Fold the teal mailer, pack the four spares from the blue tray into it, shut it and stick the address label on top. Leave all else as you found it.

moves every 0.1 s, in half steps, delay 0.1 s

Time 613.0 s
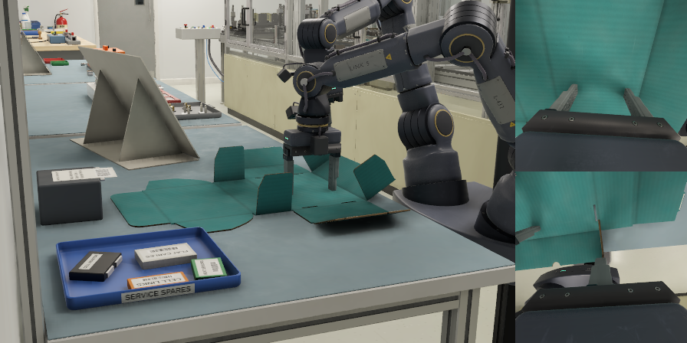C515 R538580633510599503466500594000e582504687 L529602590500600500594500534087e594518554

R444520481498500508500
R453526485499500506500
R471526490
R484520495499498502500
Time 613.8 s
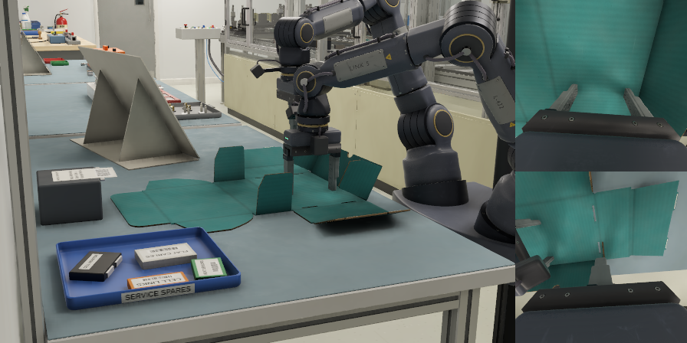C515 R517578626501600501466500594000e572507678 L529602590500600500594500534087e594519554

R401488463498500508500
R397500463497500510500
R398508461495500509500
R399508462496500507500
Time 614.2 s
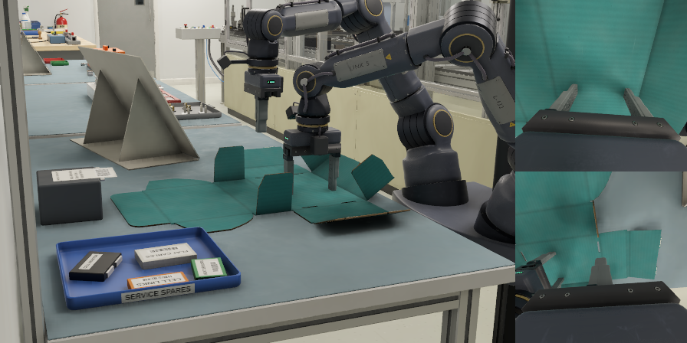C515 R497577618496600499466500594000e558515667 L529602590500600500594500534087e594518554

R397510463498500508500
R403518464497500510500
R430550473497500510500
R458580485497500510500
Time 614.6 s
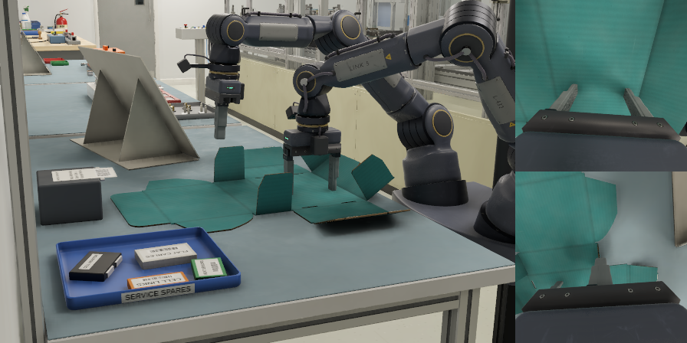C515 R476581610491600496466501594000e545528655 L529602590500600500594500534087e595518554

R486580496497500510500
R503568502498500508500e499494522
R516536505499500502500e501494519
R524506507500500496500
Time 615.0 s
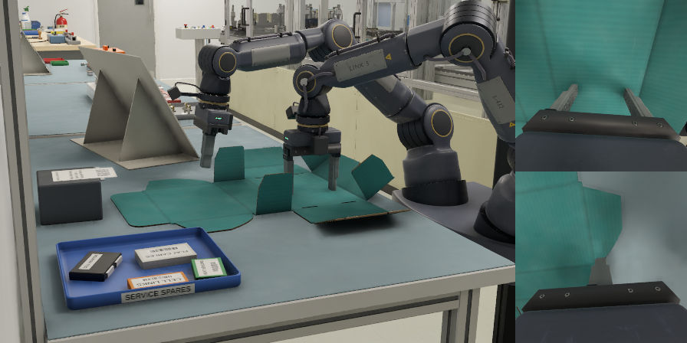C515 R473597609487599495466500594000e545528658 L529602590500600500594500534087e594518554

R527480509503500495500
R533470510503500495500
R537460512
R541452512
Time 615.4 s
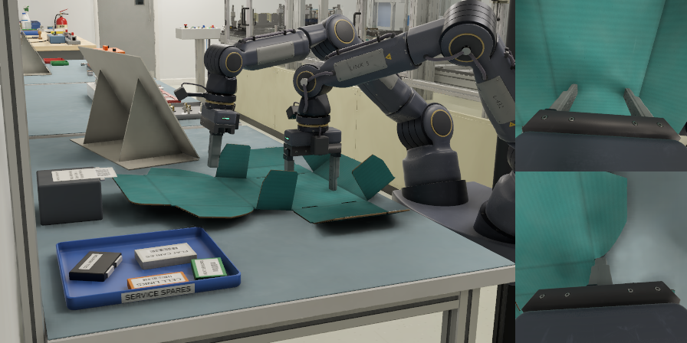C515 R478592611489599496466500594000e548524660 L529602590500600500594500533088e595518554

R549452515500498500500
R554458518498498503500
R560468521497500505500
R563478523497500505500
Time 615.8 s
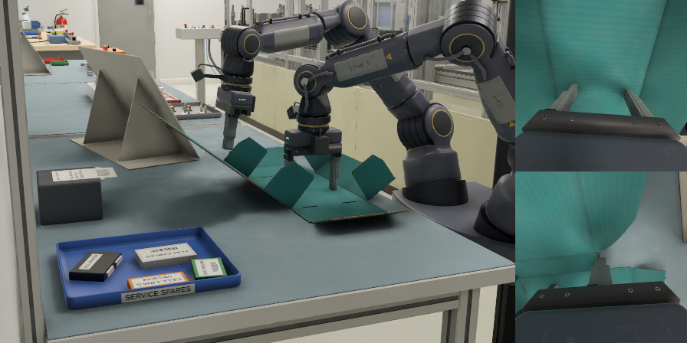C515 R489582615485599494466500594000e558514668 L530602590500600500594500533088e595518554

R563490523499500506500
R562500520499500506500
R558508520498500503500
R549516519499500502500
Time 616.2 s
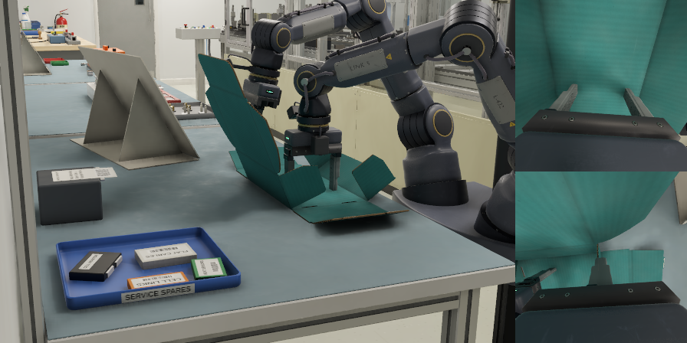C515 R500581619479598492466500594000e569508677 L530602590500600500594500533088e594518554

R534520513
R516518505 L502514497500498500510
R504516500 L502492497497498505500
R500518500 L504464493497498510500
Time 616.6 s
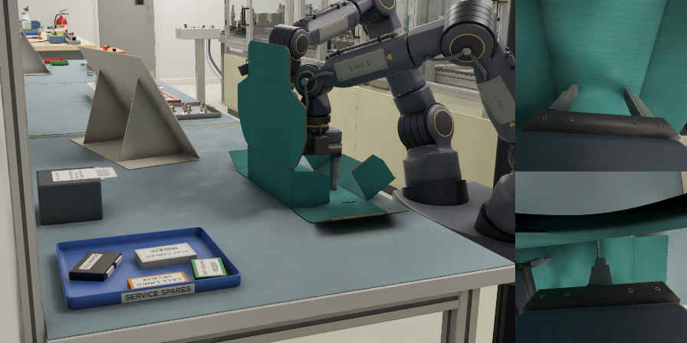C515 R506584621479597492466500594000e572507679 L530602590500600500594500533088e595518554

R500516500 L509430489496498514500
L517412487495498513500
L534414478496498511500
L547426467496500511500
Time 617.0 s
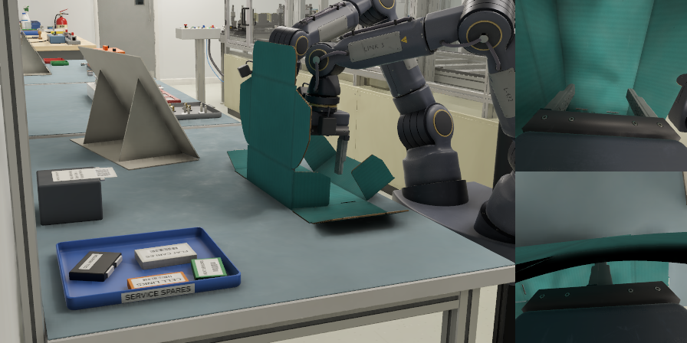C515 R506585621479597492466501594000e572507679 L532587587490599497593510534098e607510553

L558432460495500513500
L564440461496500511500
L573456466496500511500
L578478474497500510500
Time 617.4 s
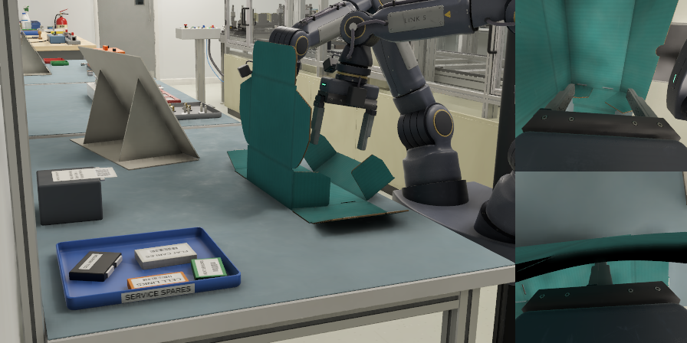C515 R506585621479597492466501594000e572507679 L547572578480598493592522533098e629504550

L578512485497500505500
L567540493
L536552498
L510550499
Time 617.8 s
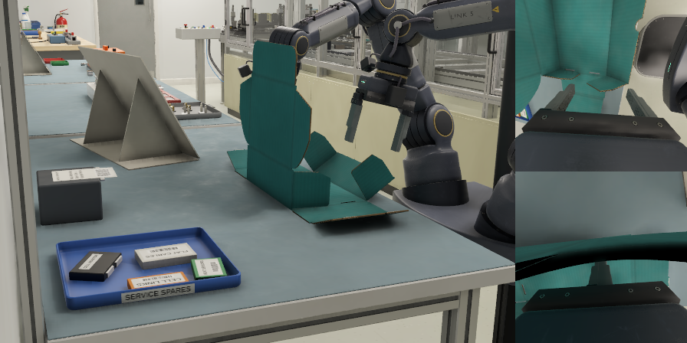C515 R506585621479597492466501594000e572507679 L560577576477597492591525533098e643503549

L498532499
hold
hold
hold
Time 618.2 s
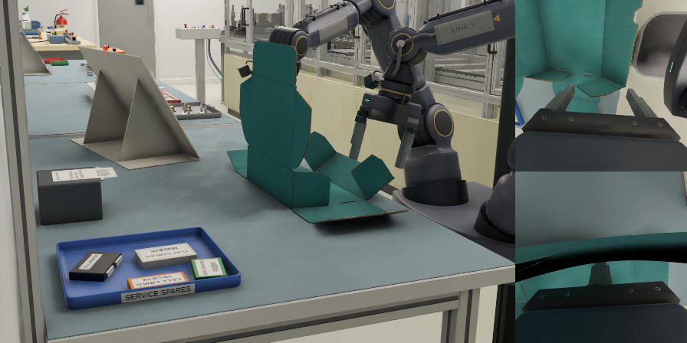C515 R506585621479597492466501594000e572507679 L560583576477597492591524533098e641503549

hold
L489504498502496497496
L477508496504494493487
L467500490505496487500
L461488484507498481488
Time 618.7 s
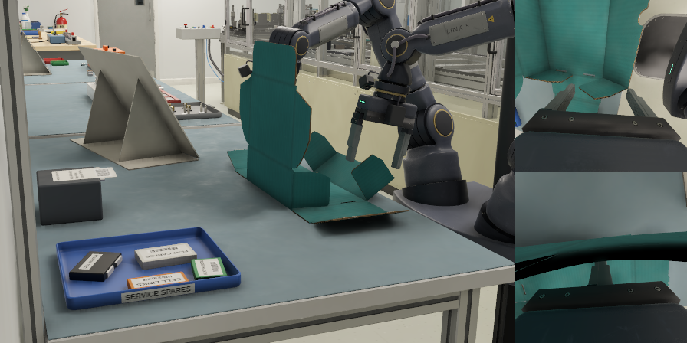C515 R506585621479597492466501594000e572507679 L556584575483598494591518536085e634504549

L454486483507500481500
L454492483507500483500
L454498483505500487500
L455506481504500489500
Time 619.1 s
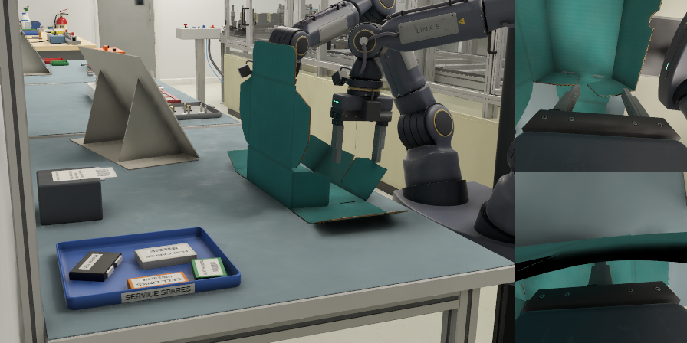C515 R506585621479597492466501594000e572507679 L547581571496600499593504537079e620507547

L461512484504500489500
L467516485505500491497
L479520492503500495500
R501510503 L490522497502500497497
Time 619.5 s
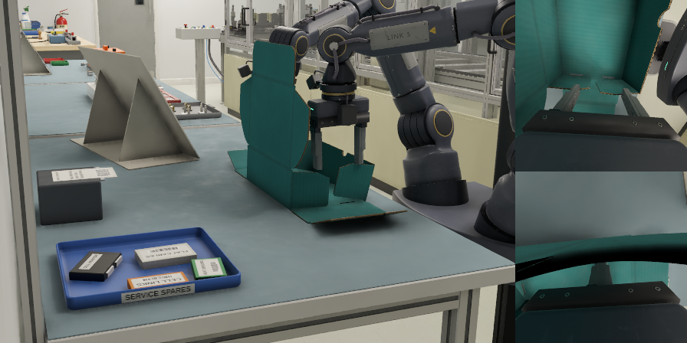C515 R506585621479597492466501594000e572507679 L539583568505600503593494537079e610512546

R496492514498498496500 L500520500
R490474529491498492500
R479468555489498491500
R475478575489498491500
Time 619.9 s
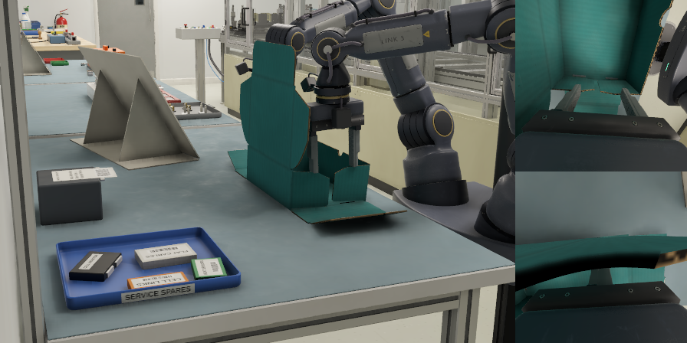C515 R504581626482598487465506593000e573507683 L538584568505600503593494537075e610512546

R471496590489498491500
R472510592489498491500
R472516592489498491500
R473518591491498492500
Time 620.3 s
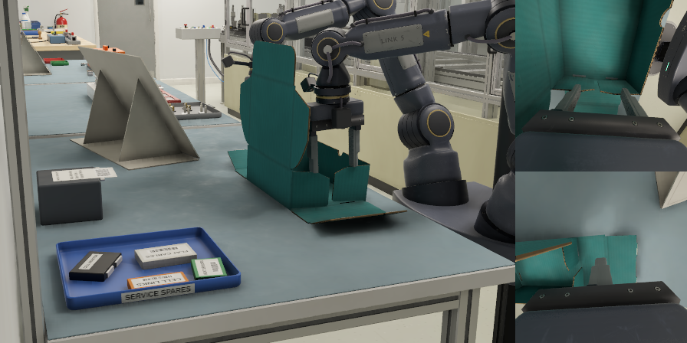C515 R498581645490597478464517592000e573508690 L538584568505600503593494537075e610512546

R473524591489498491500
R474530584489498491500
R479552555491500492500
R487572522489500491500
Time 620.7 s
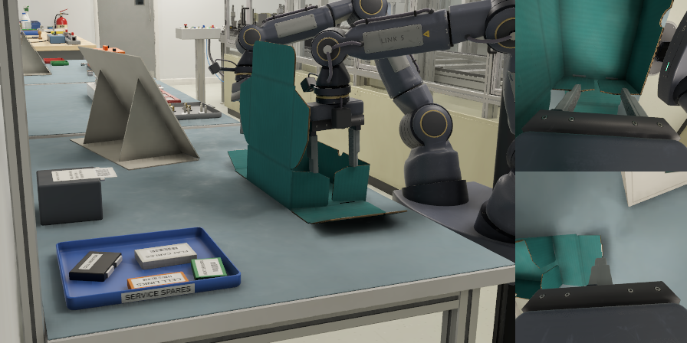C515 R492588664496595470464527590000e567512694 L538584568505600503593494537075e610512546

R497566498490498490500
R502546489491498492500
R502522489 L503518499501500498503
R503506495498500499500 L503518499501500498503
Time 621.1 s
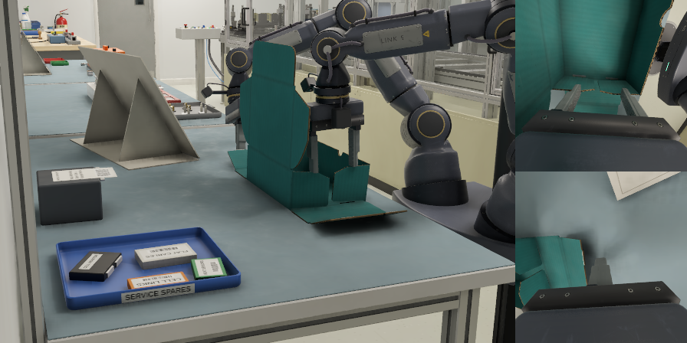C515 R491601664503593463465536587000e561517695 L538584568505600503593494537075e610512546

L503518499501500498503
L503518499501502498503
hold
hold
